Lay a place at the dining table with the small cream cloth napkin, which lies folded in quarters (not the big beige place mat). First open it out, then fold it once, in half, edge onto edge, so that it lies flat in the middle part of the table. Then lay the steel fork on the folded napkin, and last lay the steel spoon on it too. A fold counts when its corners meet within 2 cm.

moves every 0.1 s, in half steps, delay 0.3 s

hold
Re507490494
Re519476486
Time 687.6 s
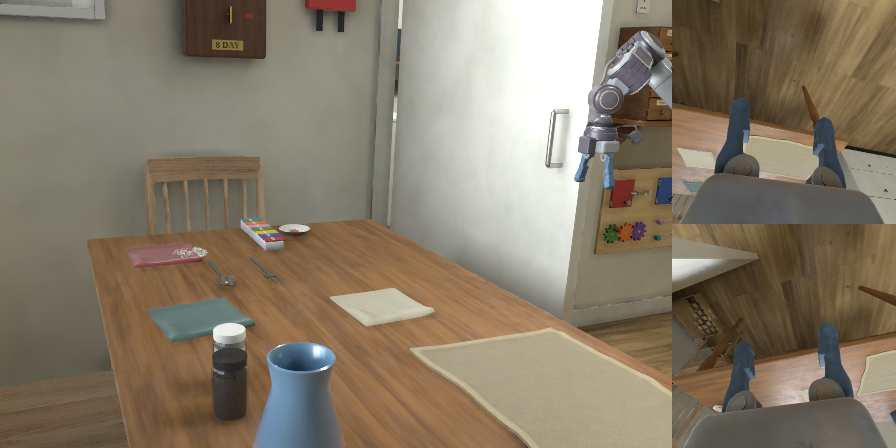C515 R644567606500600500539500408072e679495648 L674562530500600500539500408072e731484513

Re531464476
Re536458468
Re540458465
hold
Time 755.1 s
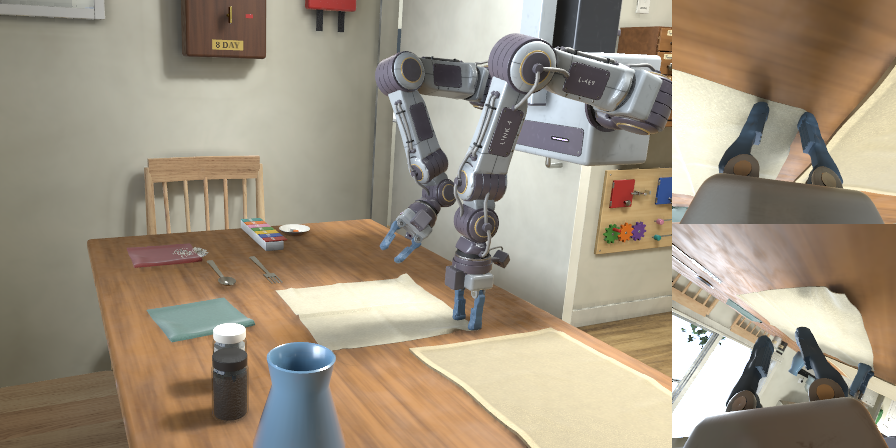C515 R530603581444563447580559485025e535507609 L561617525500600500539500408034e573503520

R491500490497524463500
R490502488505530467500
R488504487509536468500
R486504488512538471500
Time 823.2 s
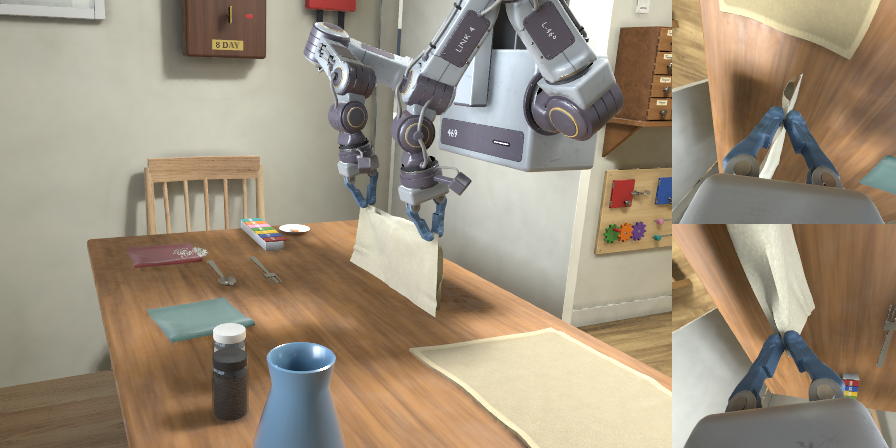C515 R519576578529595512413531463001e493497621 L544576519529595512413532463002e557470500

R512502505502500493500
R505502503501500496500
hold
hold
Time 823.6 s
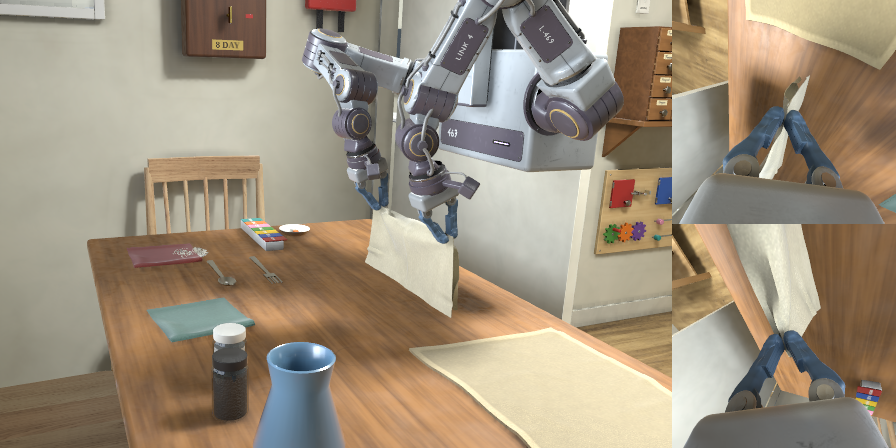C515 R524577580537592516416540464001e492500621 L549577522537592516416540464002e556471499

hold
hold
R488508495 L488510495
R478518490 L478520490
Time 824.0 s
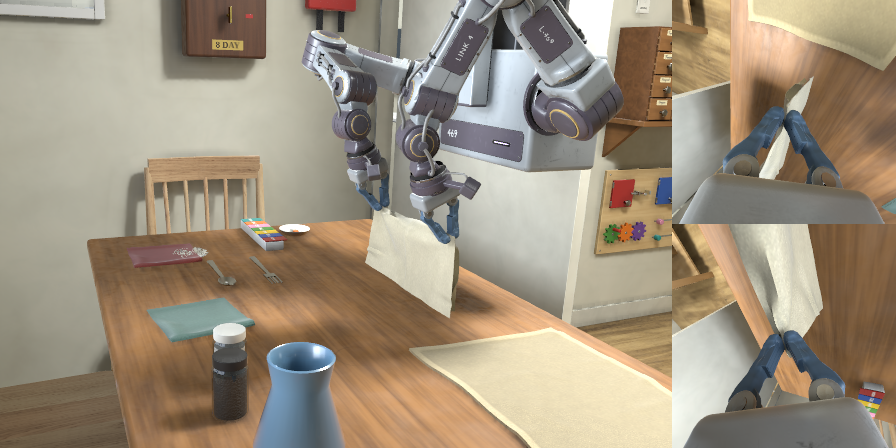C515 R525578581538591516416541464001e492501621 L550577522537591516416540465002e556472499

R462528484 L464530484
R452536479 L452536479
R440540474 L440538474
R433540470 L433540470
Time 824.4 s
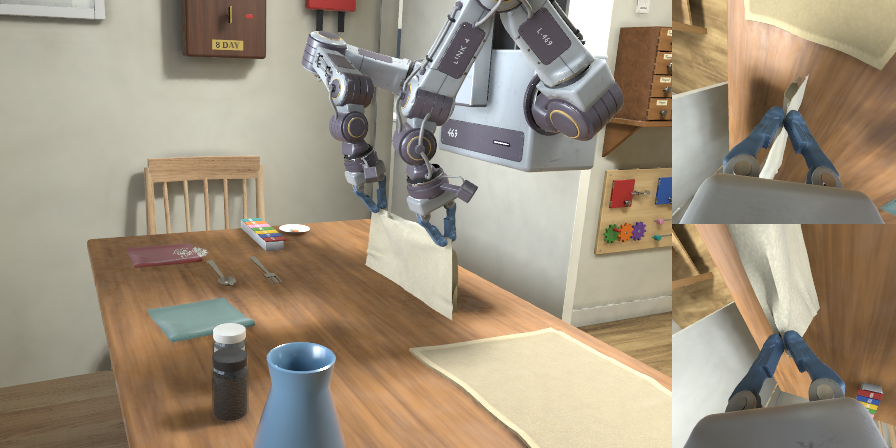C515 R522580579538591516416541464001e492502619 L547580521537591516416541465002e553474499

R426538468 L426538468
R424538468 L423538466
R423542466 L423544466
R426548468 L426550468
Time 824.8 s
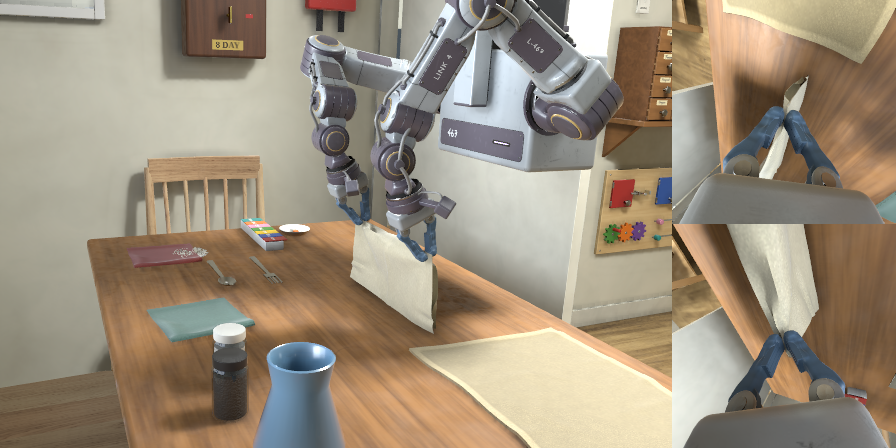C515 R512586575538591516416542464001e491504614 L537586516538591516416541465002e547481499

R426556468 L428556467
R428560469 L430560469
R433562470 L435562471
R438564473 L440564474
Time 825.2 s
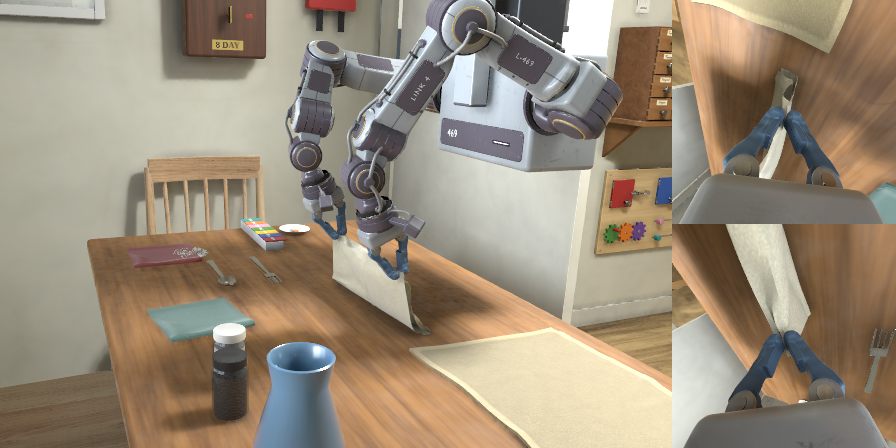C515 R500593570538591516416542464001e492508605 L525593511538591516416541465002e541491499

R445566475 L445566477
R449566477 L449566477
R454560480 L454560480
R459552483 L459552483
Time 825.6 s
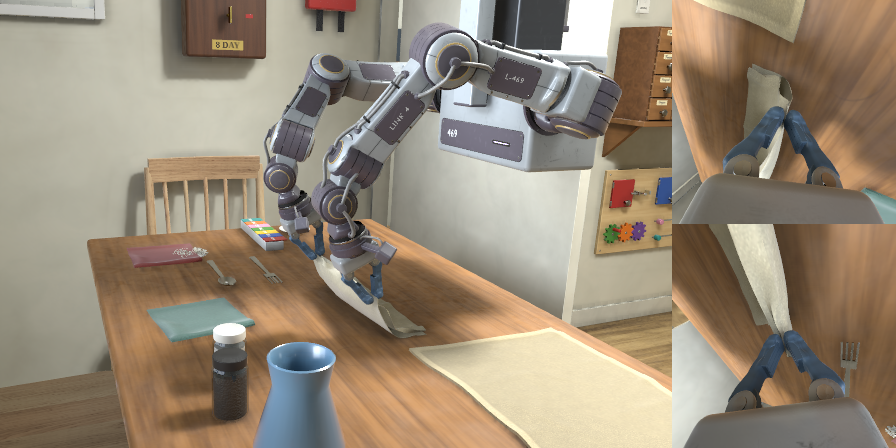C515 R490603566538591516416542465001e495516594 L515603507538591516416541465002e537504500

R464544484 L464542484
R466536483 L466536485
R468530484 L469530486
R473524485 L472526490
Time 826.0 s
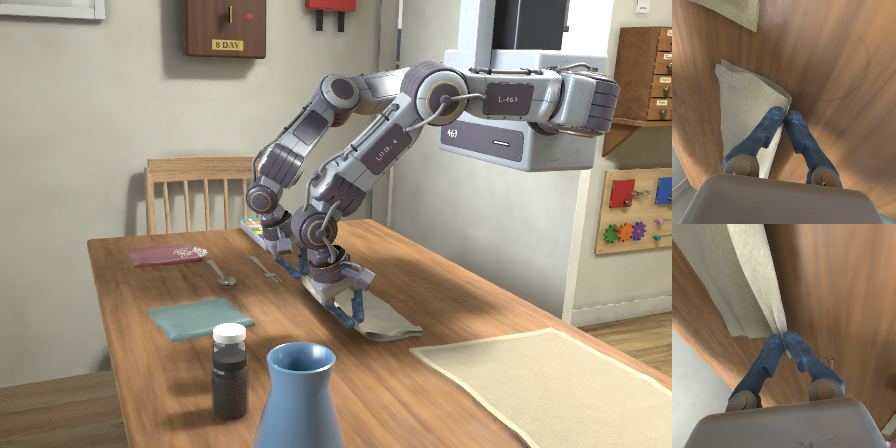C515 R483612563538591516416542465001e500527585 L508612504538591516416541465002e535517501

L481516493
hold
hold
R498502499 L498502499
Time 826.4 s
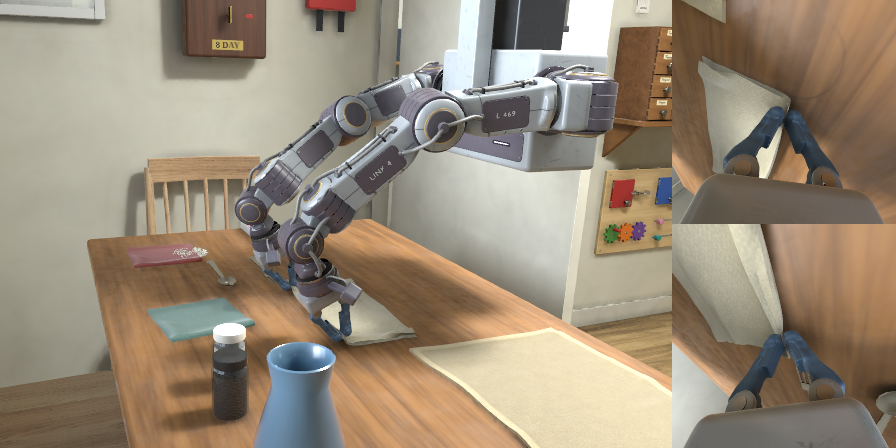C515 R478616561538591516416541464001e505535581 L503616502538591516416541465002e535526502

hold
hold
hold
hold
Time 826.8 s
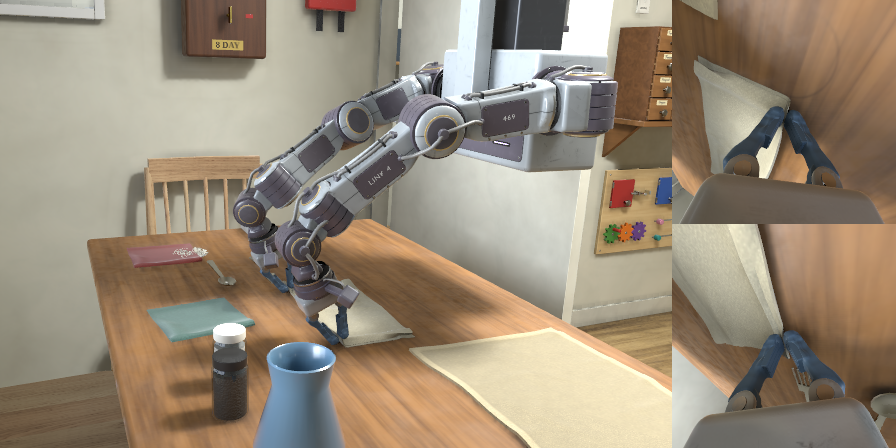C515 R478617561538591516416541464001e505536581 L503617502537591516416541465002e535527503

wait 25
R500498500500500500515 L500498500500500500514
L500496500
R500496500
R500496500 L500496500
hold
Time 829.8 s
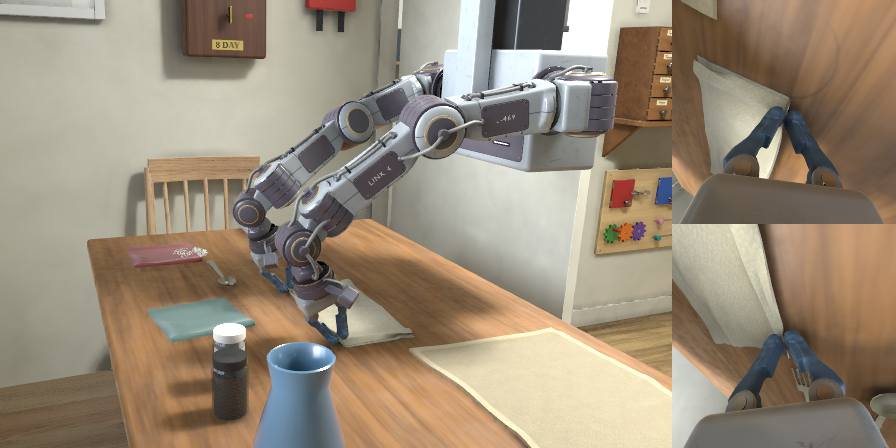C515 R478617561538591516416541464007e505536581 L503617502537591516416540465004e535527503

L499498498
hold
hold
R492482500 L494482495
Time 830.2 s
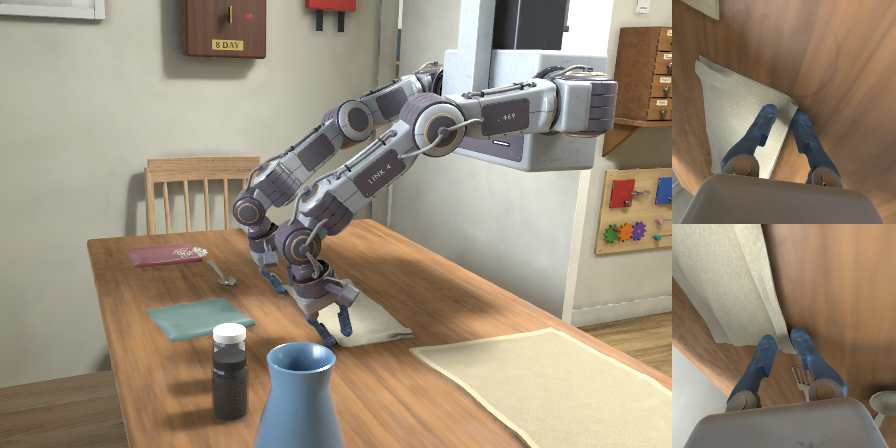C515 R478616561538591516416541464016e505536581 L503616502537591516416540465016e535526502

R485466500 L490464488
R478452504499500504500 L496448480499500502500
R480454510496502507500e479454513 L512442471496500507500
R490466524494502514500 L547442463494500514500
R503476537493500519500 L579444458491500519500e531360455
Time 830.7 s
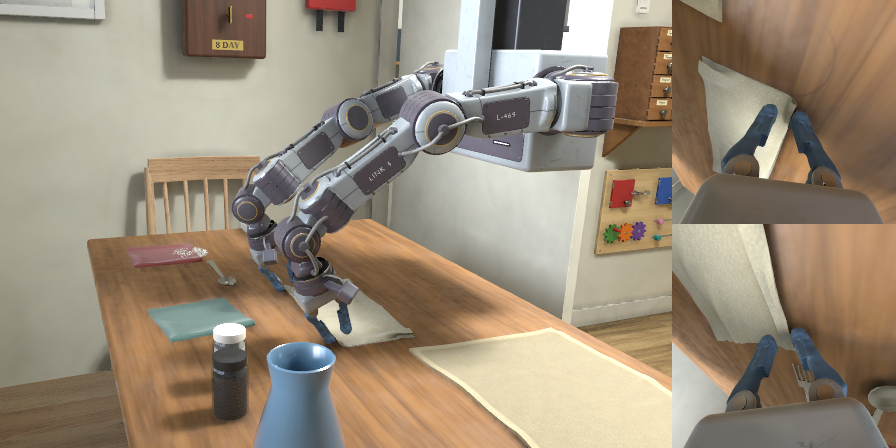C515 R477613561537591516416541464016e504532581 L502613501537592516416540465016e535523502

R509478543490498524500 L605444452488500524500
R509474545490496528500 L617444451487500527500
R507474544486496531500e451458636 L623444451488500529500
R507476544484498532500 L625444450488500529500
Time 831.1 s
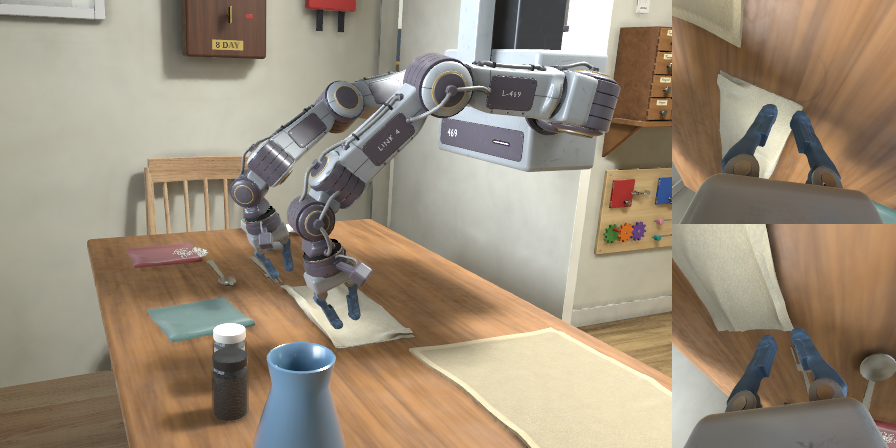C515 R475609565531594512412533465016e496523591 L509604495529595513413532463016e538503495

R509480543484498532500 L623444451488500529500
R508482541486500529500 L615448453489500526500
R508488535490500524500 L597456463490500522500
R508492527492500517500 L575468471492500515500
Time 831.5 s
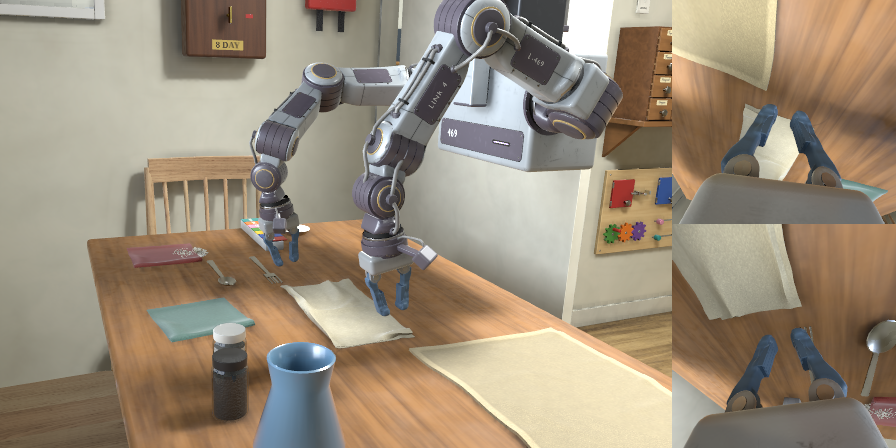C515 R476605572514599506409516461016e490517612 L528595486513599506409514461016e550483489

R505496517495500510500 L545480483495500510500
L522490489
L509496495
hold
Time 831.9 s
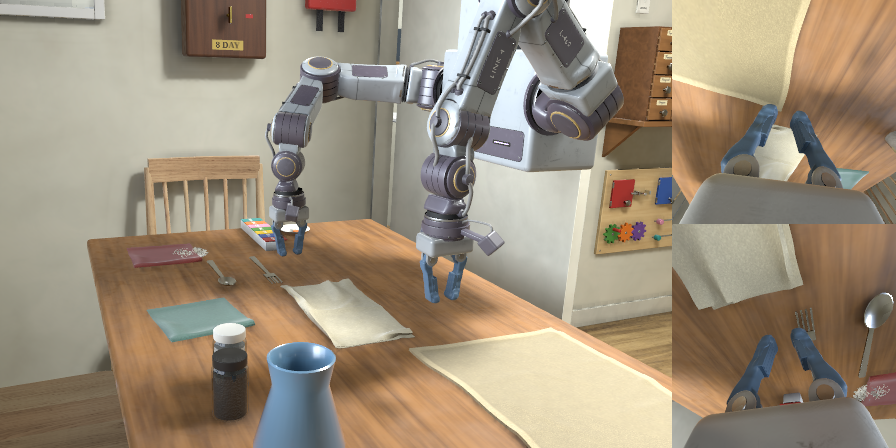C515 R478603578501600501408501461016e490515622 L543588480501600501408501461016e561475485

hold
hold
R516510489
R532522476
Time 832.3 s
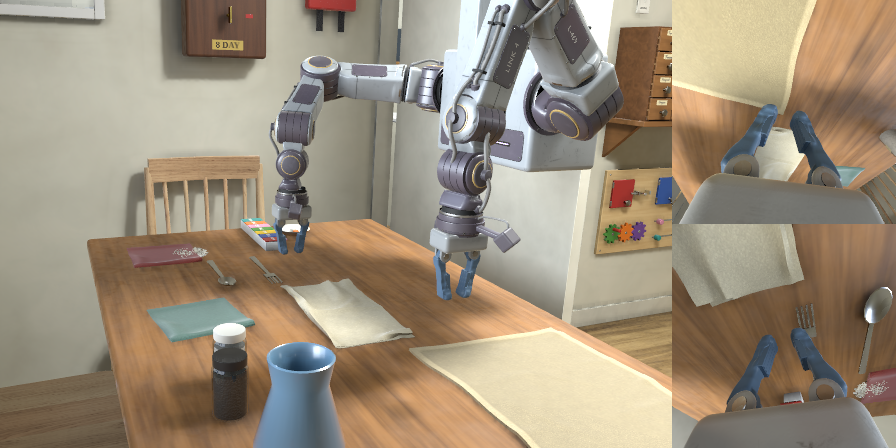C515 R478603579500600500408500461016e490515623 L545588479500600500408500461016e562474485

R552534464
R564540456
R569544452
R567544453
R553540461
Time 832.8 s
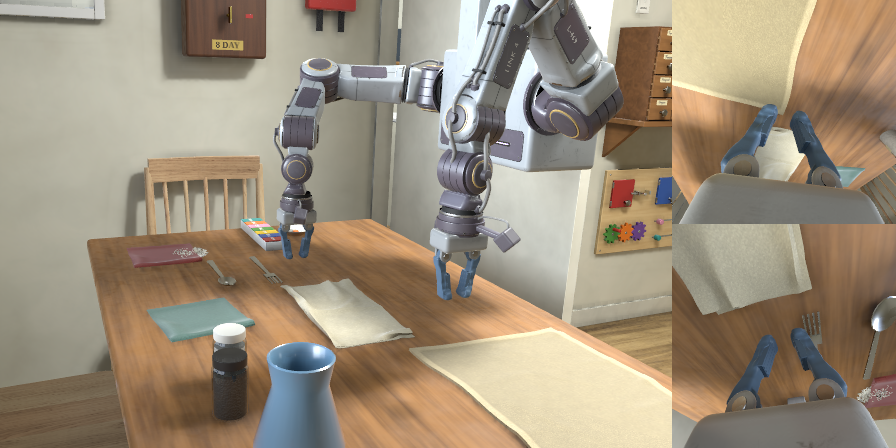C515 R483606575500600500408500461016e490518619 L545588479500600500408500461016e562474485

R536536475
R521534486
R509530495
R504522499
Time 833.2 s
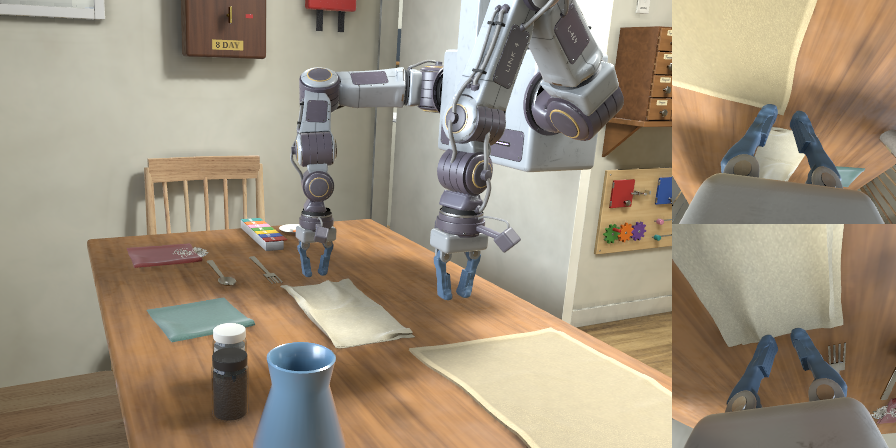C515 R493613568500600500408500461016e490523612 L545588479500600500408500461016e562474485

hold
R500504500
hold
hold
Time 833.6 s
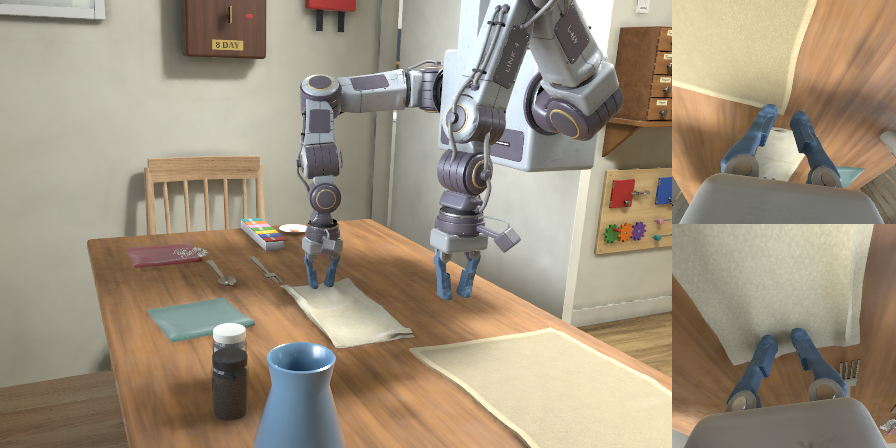C515 R494617567500600500408500461016e491525610 L545588479500600500408500461016e562474485

R493502498
R489502497
R482502497
R480498497
R485488498
R488474501
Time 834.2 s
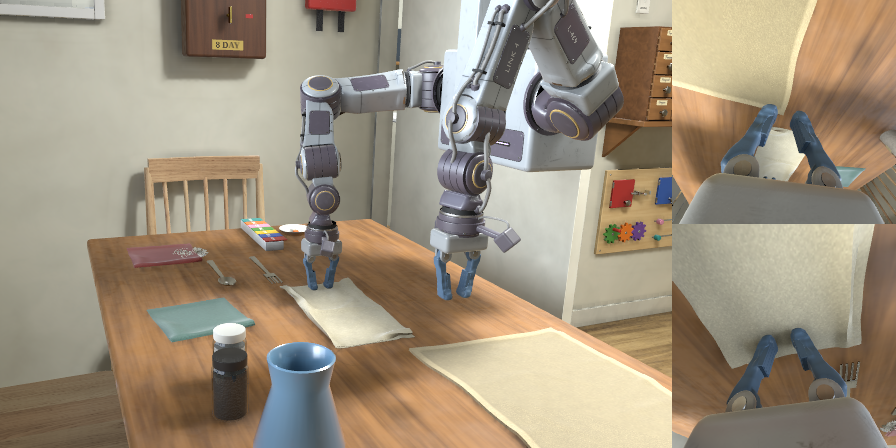C515 R494618566500600500408500461016e491525610 L545588479500600500408500461016e562474485

R479464513e496478520
R464462527e494478535
R445464546
R430466558
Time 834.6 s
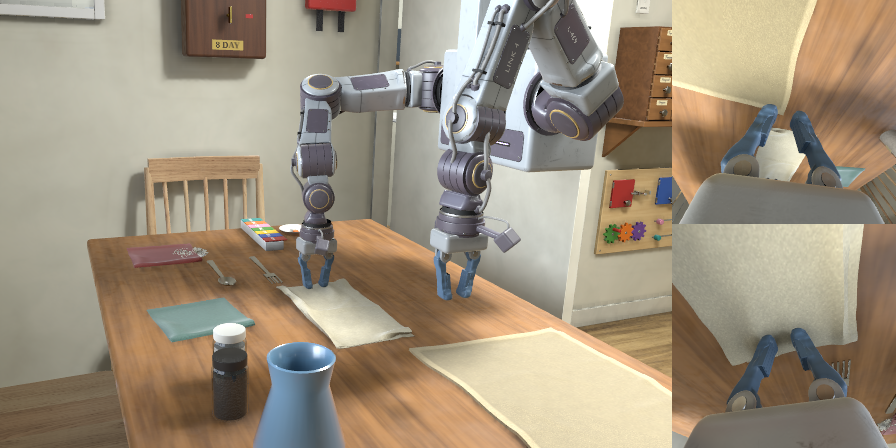C515 R491615566500600500408500461016e490523611 L545588479500600500408500461016e562474485

R421468565
R419470566
R430474558
R445480546
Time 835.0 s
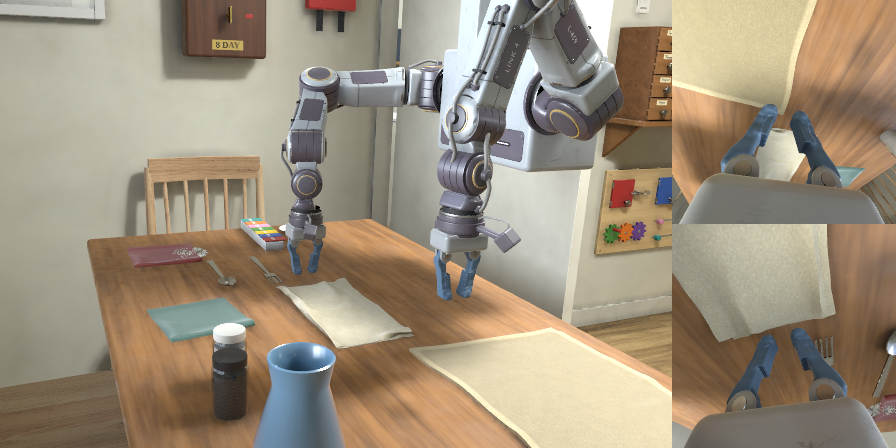C515 R483610573500600500408500461016e490519619 L545588479500600500408500461016e562474485

R465488529
hold
hold
hold
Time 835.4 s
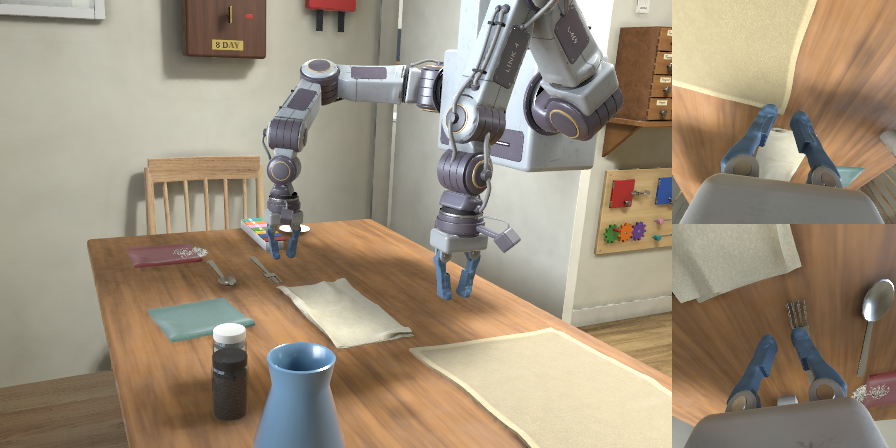C515 R472606582500600500408500461016e490516624 L545588479500600500408500461016e562474485

hold
R503506480500498500509
R506512458
R510518435500496500500
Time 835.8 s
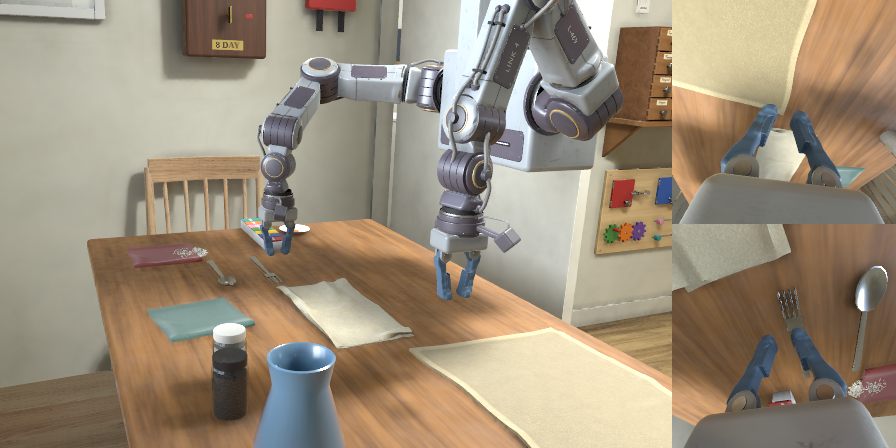C515 R470605584500600500408500461016e490516625 L545588479500600500408500461016e562474485

R512522421500496500500
R512524413500494500500
R514526412
R512522419500494500500
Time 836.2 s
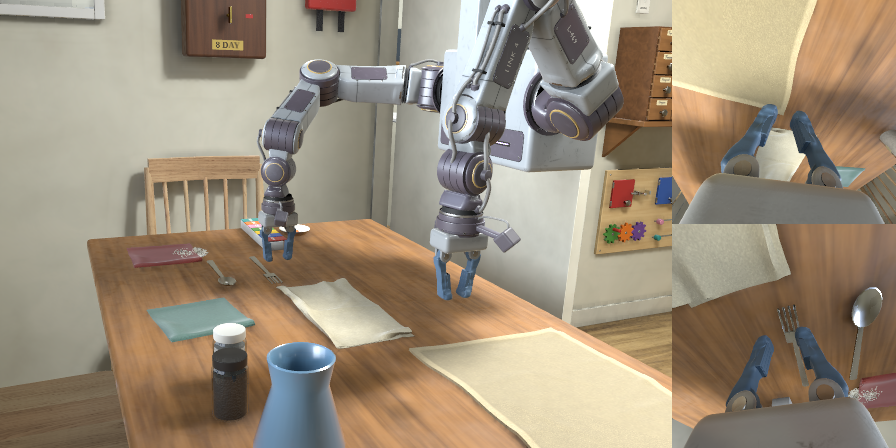C515 R471608575500600500409500459025e490518617 L545588479500600500408500461016e562474485

R512520434
R508512456
hold
hold
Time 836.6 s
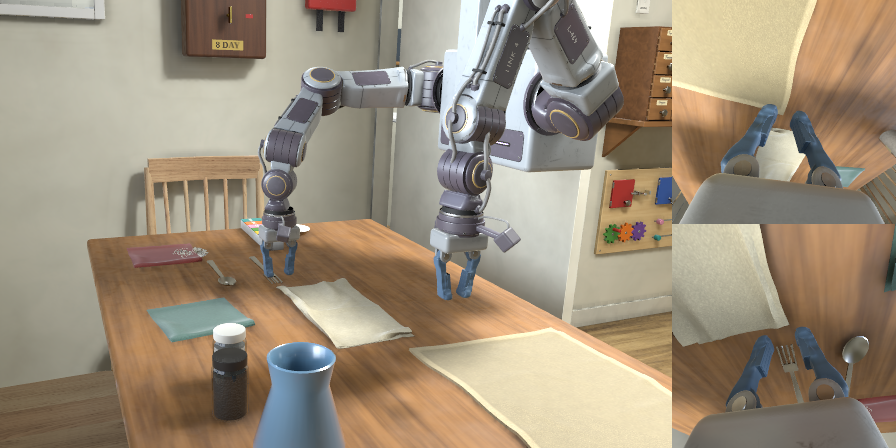C515 R473611563501600500410501457025e491521604 L545588479500600500408500461016e562474485

hold
hold
R497512497501494502500
R497524497501488502500
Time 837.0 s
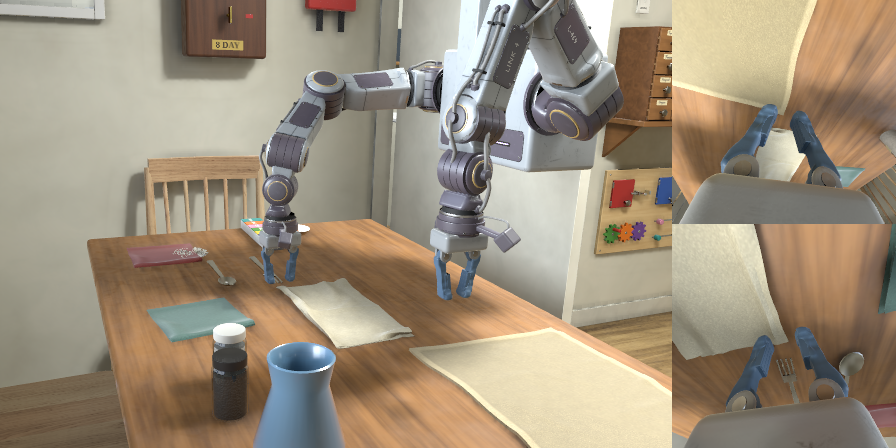C515 R474612560500600500410501456025e492522601 L545588479500600500408500461016e562474485

R497532497
R499530498
R500522500
hold
hold
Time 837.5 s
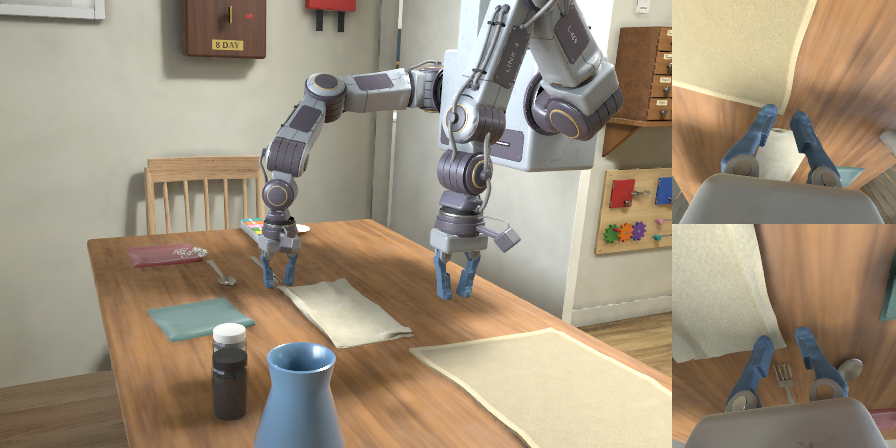C515 R473616559500600501412500452025e493525599 L545588479500600500408500461016e562474485

hold
R500504500
hold
R500506500
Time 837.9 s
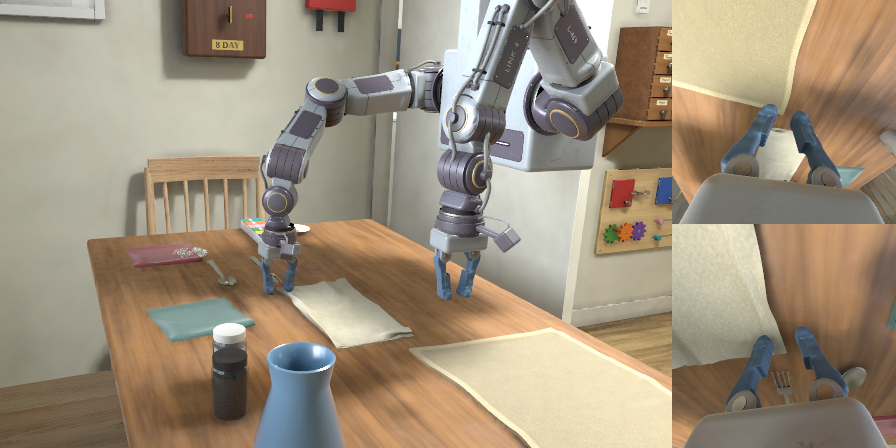C515 R473617559500600501413500452025e493526599 L545588479500600500408500461016e562474485

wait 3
R500504500
R500502500498500501500
hold
hold
L500500500
hold
hold
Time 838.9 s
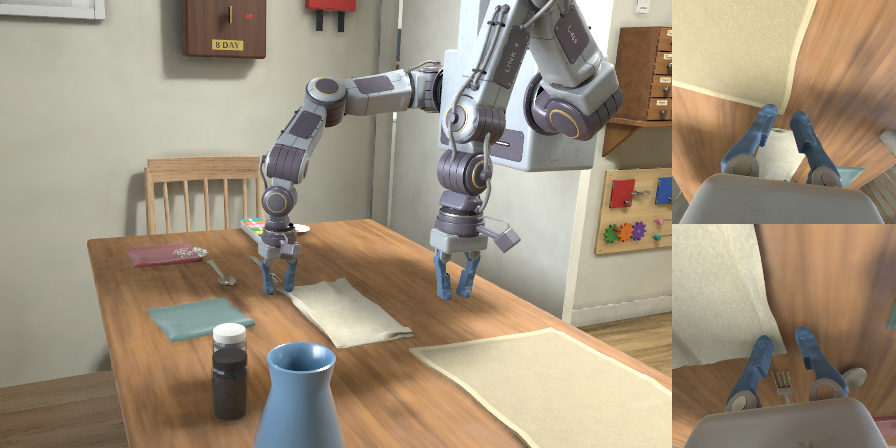C515 R473617559500600500413500452025e493526599 L545588479500600500408500461016e562474485

R500502500500500500475
hold
hold
hold
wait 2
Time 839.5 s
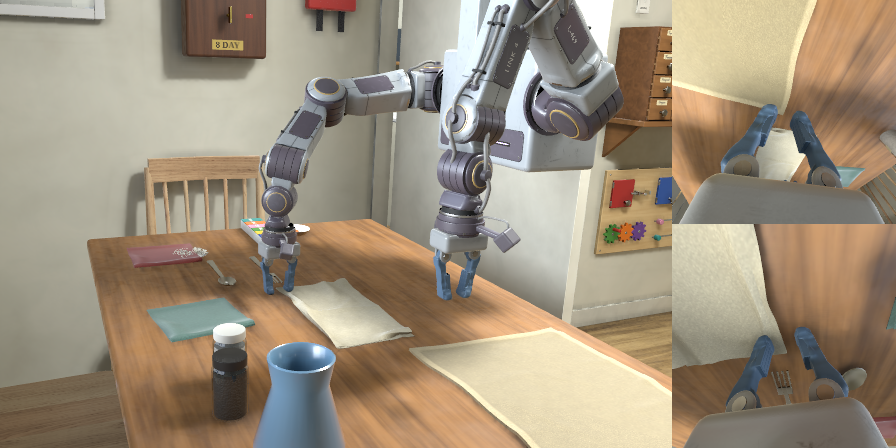C515 R473618559500600500413500452019e493526599 L545588479500600500408500461016e562474485

hold
hold
hold
hold
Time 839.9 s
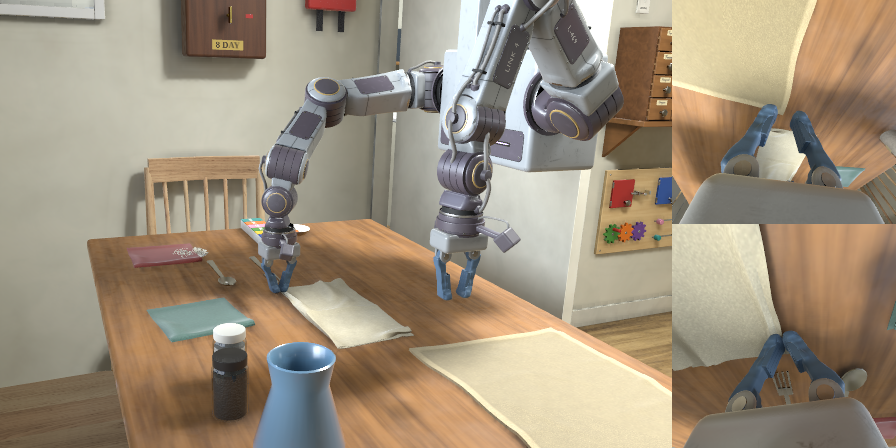C515 R473618559500600500413500452000e493526599 L545588479500600500408500461016e562474485

hold
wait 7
R500482500
R505466503
R522460512500502500500
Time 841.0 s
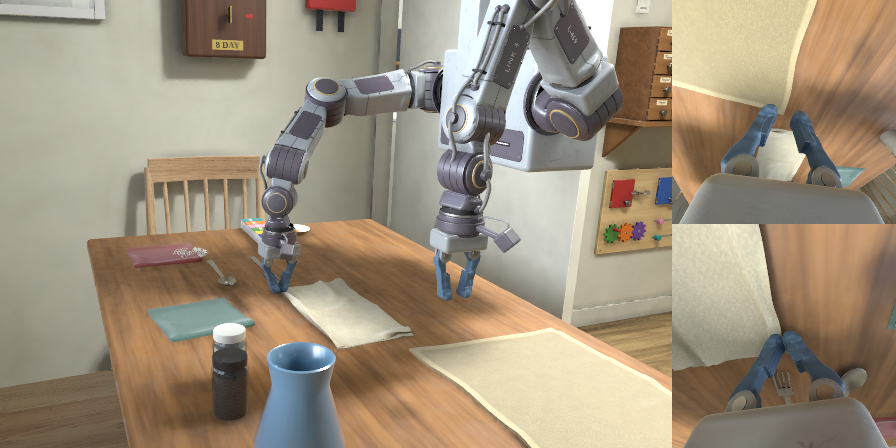C515 R473618559500600500413500452000e493526599 L545588479500600500408500461016e562474485

R544468522501504498500
R569480536503506495500e486488552
R586490543503508495500
R598498548503508495500
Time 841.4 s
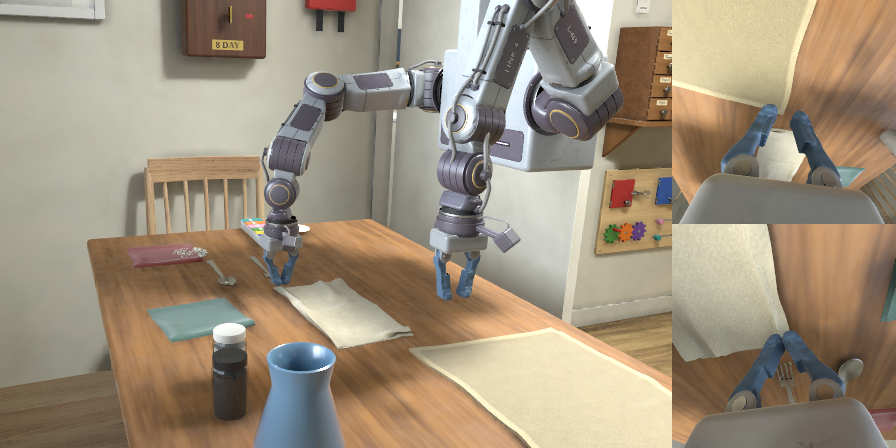C515 R476613561500600500412500452000e492522603 L544588479500600500408500461016e562474485

R601502551502508493500
R603502551502508493500
R600502550504510493500
R585506541
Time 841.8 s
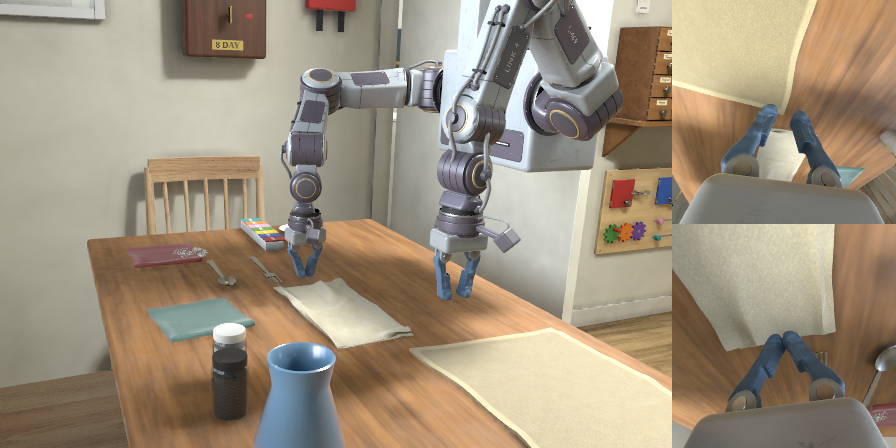C515 R490611567502600501410503456000e490521611 L545588479500600500408500461016e562474485

R566512533503506495500
R542520521
R522528512
R510530505
